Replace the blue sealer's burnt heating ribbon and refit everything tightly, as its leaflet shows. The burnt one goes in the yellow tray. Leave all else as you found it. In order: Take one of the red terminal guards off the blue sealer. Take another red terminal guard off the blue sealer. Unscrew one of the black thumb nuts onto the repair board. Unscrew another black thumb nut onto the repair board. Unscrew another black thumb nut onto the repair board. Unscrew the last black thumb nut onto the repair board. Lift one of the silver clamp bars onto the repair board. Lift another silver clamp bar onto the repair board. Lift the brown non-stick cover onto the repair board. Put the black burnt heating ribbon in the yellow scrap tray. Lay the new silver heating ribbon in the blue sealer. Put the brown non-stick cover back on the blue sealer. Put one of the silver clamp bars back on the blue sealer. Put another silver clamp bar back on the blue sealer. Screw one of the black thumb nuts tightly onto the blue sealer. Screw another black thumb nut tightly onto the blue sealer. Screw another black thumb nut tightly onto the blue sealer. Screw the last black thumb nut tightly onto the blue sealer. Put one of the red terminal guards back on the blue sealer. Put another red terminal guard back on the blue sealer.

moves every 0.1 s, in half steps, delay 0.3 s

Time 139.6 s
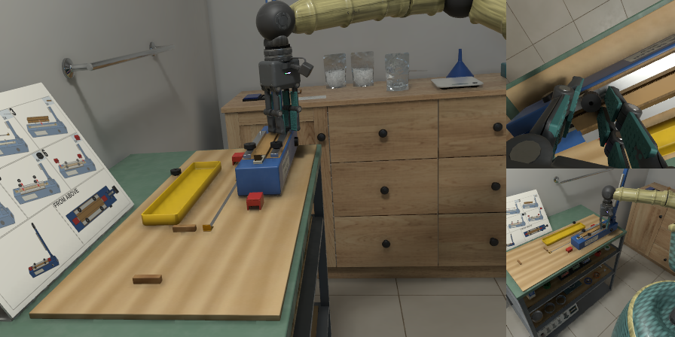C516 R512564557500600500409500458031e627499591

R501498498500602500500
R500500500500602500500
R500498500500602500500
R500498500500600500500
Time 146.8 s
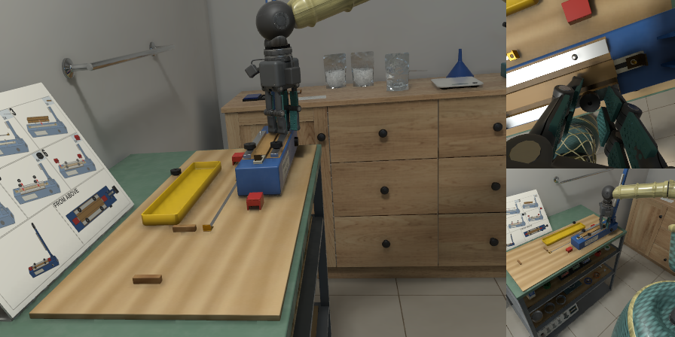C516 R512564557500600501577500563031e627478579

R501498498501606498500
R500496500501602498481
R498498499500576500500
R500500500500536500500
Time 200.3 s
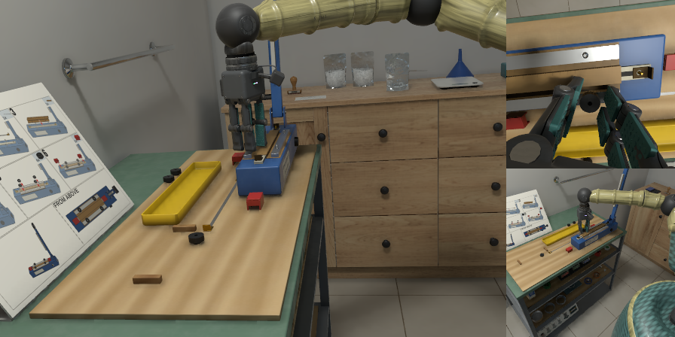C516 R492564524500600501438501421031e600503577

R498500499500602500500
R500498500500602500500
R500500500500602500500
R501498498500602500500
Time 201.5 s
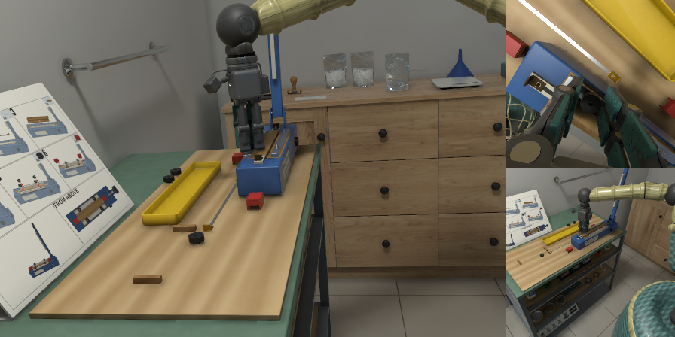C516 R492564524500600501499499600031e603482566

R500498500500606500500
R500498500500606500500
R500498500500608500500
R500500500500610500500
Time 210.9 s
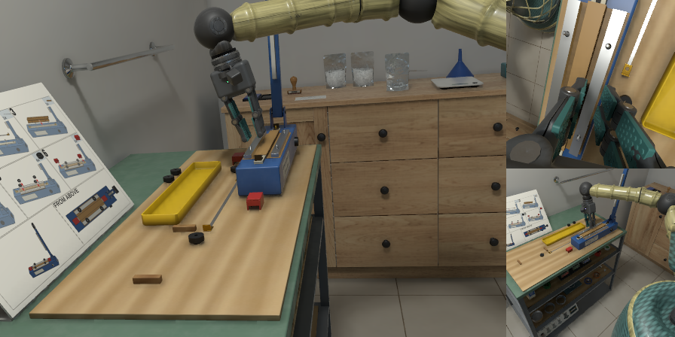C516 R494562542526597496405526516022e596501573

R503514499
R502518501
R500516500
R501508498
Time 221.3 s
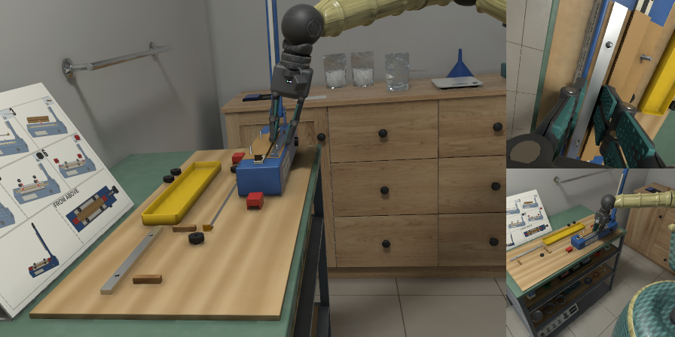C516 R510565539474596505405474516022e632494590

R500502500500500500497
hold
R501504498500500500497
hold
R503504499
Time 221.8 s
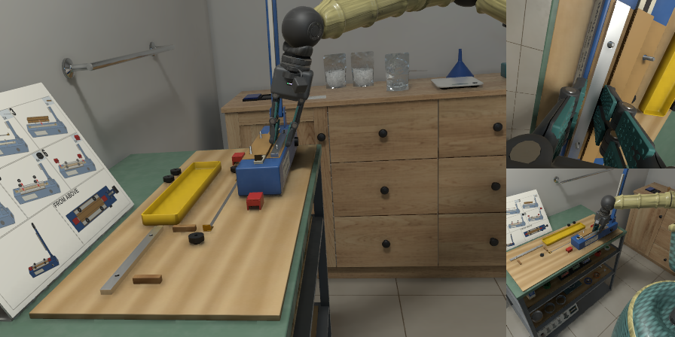C516 R510566539474596505405473516019e632495590

R503504499
R503506499
R501508498
R501510498
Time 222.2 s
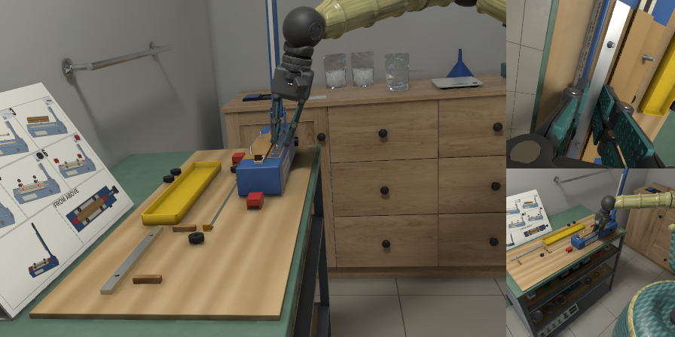C516 R510566539473596505405473516017e632495591

hold
R500510500501500498495
hold
hold
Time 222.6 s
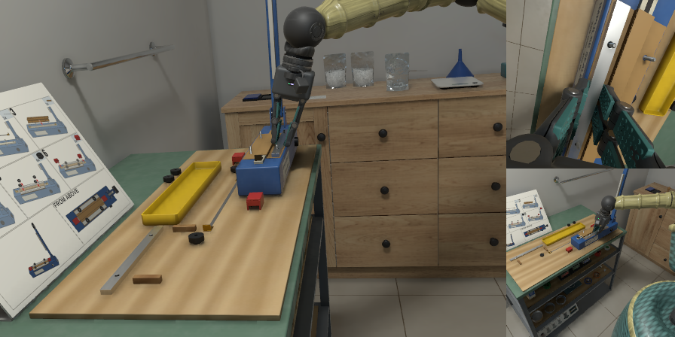C516 R510566539473596505405473516017e632495591

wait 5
R500504500
R500496500
R498488499
R498478499
R501474498
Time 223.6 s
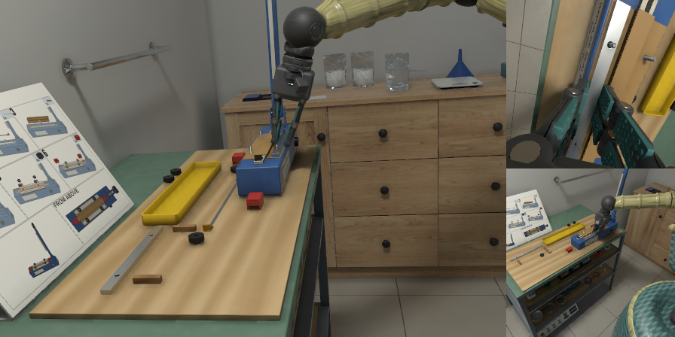C516 R510566539474596505405473516017e632495590

R501476498
R500486500
hold
hold
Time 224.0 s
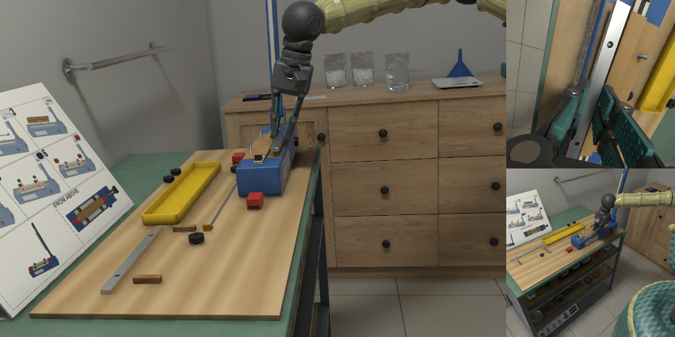C516 R510562539474596505405473516017e632493590

hold
hold
R486492483
R470486463498500499500
R447486437
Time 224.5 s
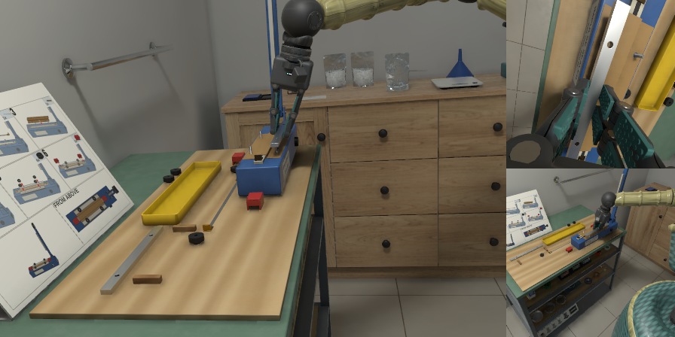C516 R510561539474596505405473516017e632493590

R429490416501500498500
R420496404
R419498402500500500500
R418500403
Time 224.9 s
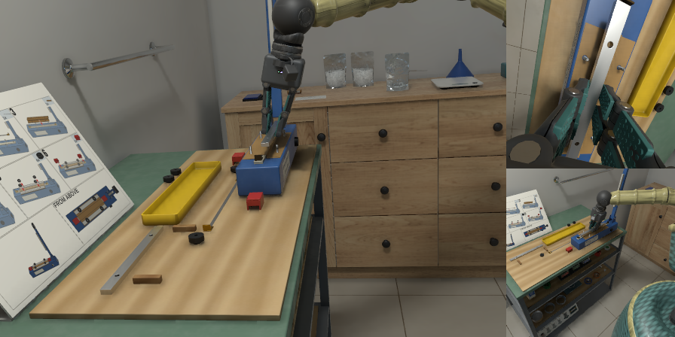C516 R501559529475597504405474516017e618489581

R418500403
R417500401500500500500
R417498401
R416498402500500500500
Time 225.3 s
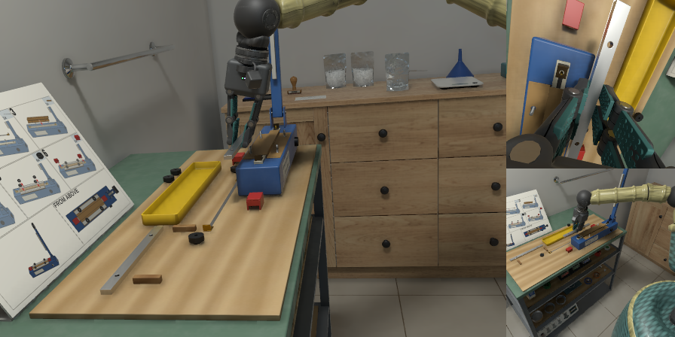C516 R486558511476597505404476516017e602486569

R418500403
R416500402
R416500402499500502500
R418500403500500500500
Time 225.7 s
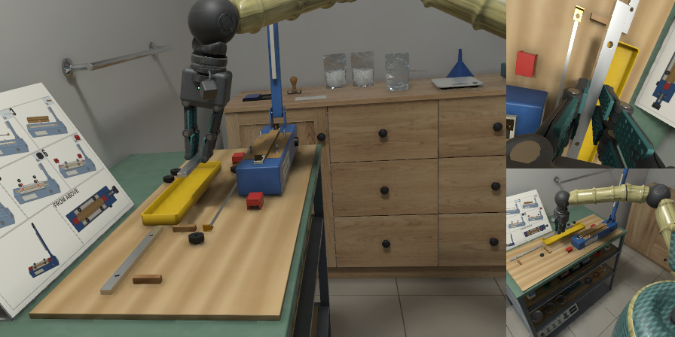C516 R465558486478597505404477516017e578488544

R418504403
R422512408
R429526416
R445544438499500502500
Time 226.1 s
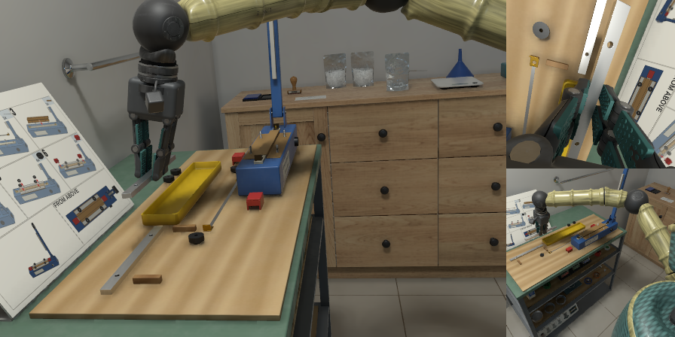C516 R447559465479598504404479516017e561495520

R461562458500500500500
R481574481
R494578494
R500560504
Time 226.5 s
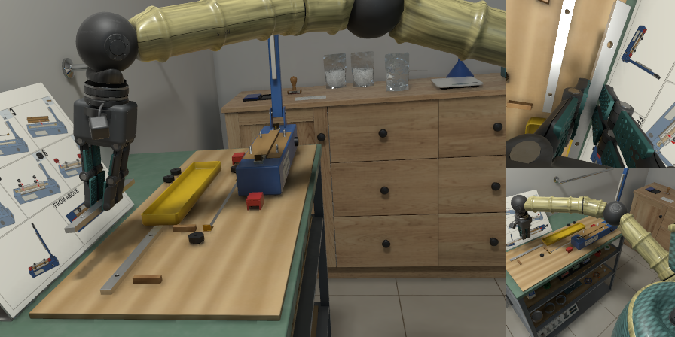C516 R434566448480598504404479517017e552507500

R503540504
R502516501
R500504500
hold
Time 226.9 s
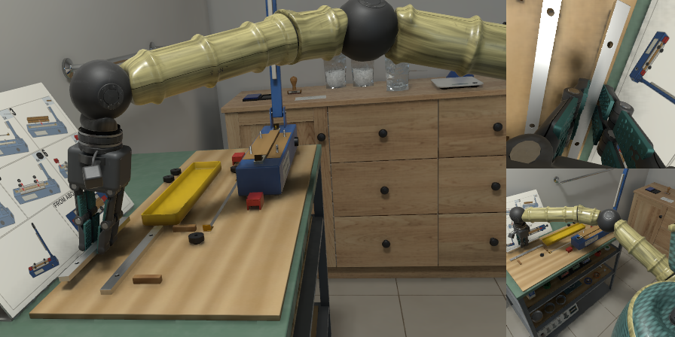C516 R432580447479598504404479516017e550513500

hold
R499500502500500500510
hold
hold
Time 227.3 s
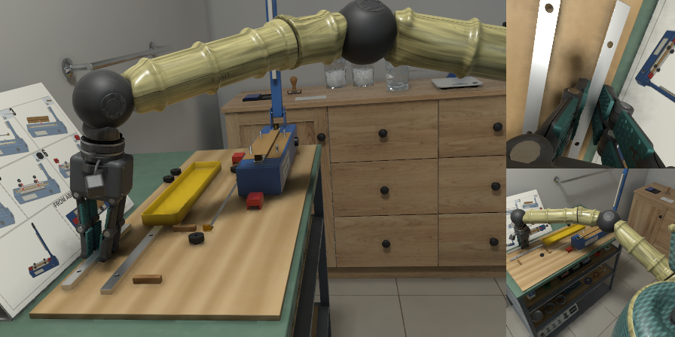C516 R432582446479598504404479516017e550514501

hold
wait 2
R502480501501500498500
R505456503499500497500
R516430518499500497500
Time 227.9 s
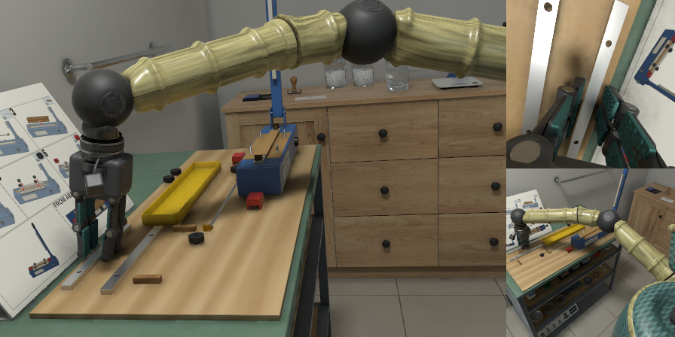C516 R432582447479598504404479516026e550514501

R528420536500500496505
R542428557499500493500
R554444572498500492500
R564458587498500492500e547452594
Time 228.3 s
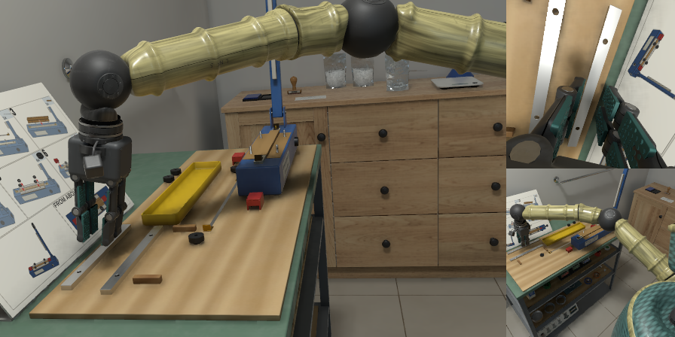C516 R433573448481598504403480516027e551510502

R573468596499500493500
R576476598499500493500
R576486600499500493500
R575492602498500492500
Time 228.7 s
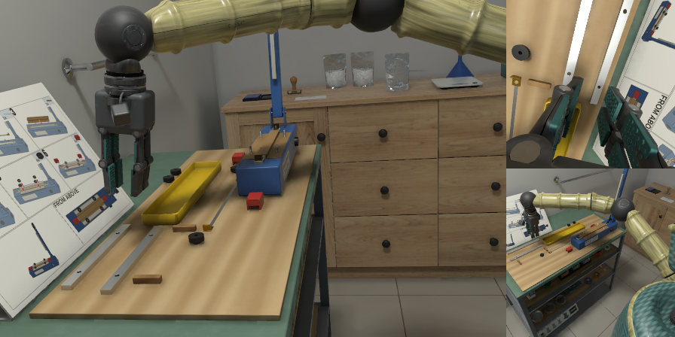C516 R444560464485599503403485517032e559499519

R576498600498500492500
R577500601499500493500
R577500601499500493500
R576500600499500493500
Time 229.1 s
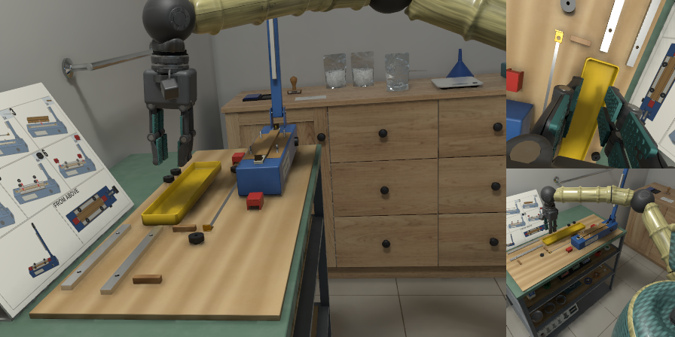C516 R461557485489599502402489517032e573493542

R575502602499500493500
R576500603499500493500
R577500601499500493500
R573504596499500493500
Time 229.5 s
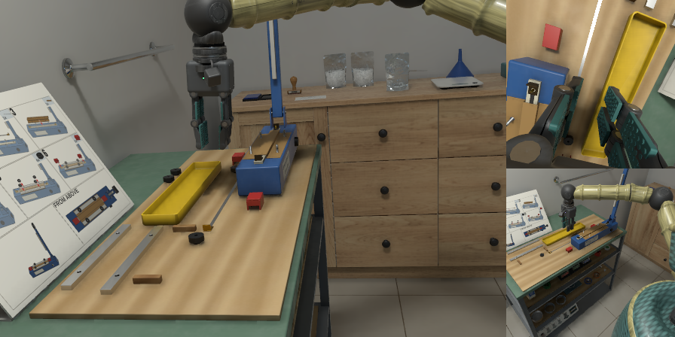C516 R477556507493600502402492517032e589492561

R568508589499500493500
R551510569499500493500
R534512546
R516510520
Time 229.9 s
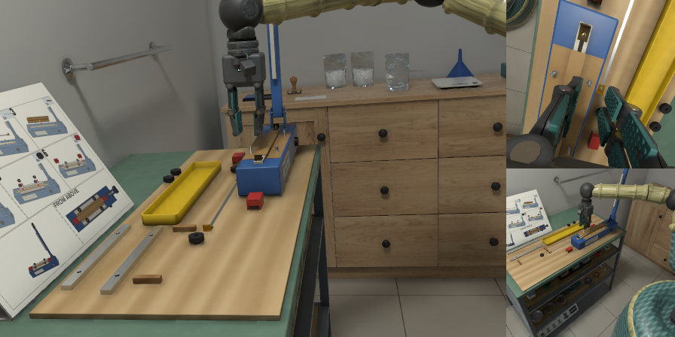C516 R496557532497600501401497517032e610494579

hold
R500500500
hold
hold
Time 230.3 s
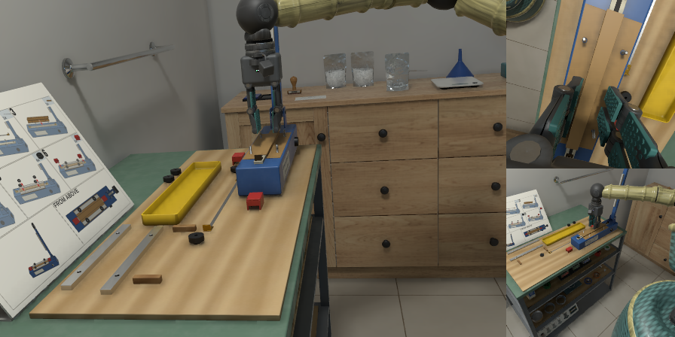C516 R502559540499600500401499517032e615495583

hold
R501516498
R501532498
R500536500
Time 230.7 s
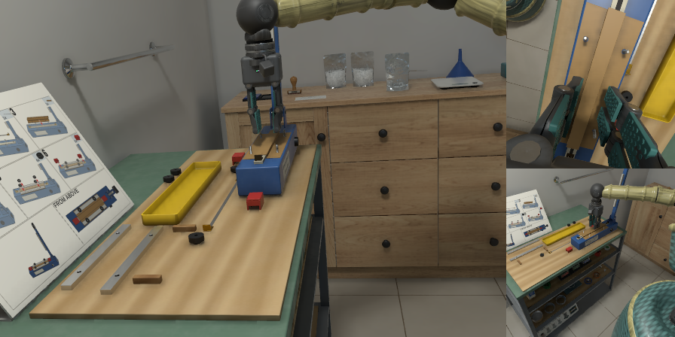C516 R502559541500600500401500517032e615495583

R500528500
R500516500
hold
hold
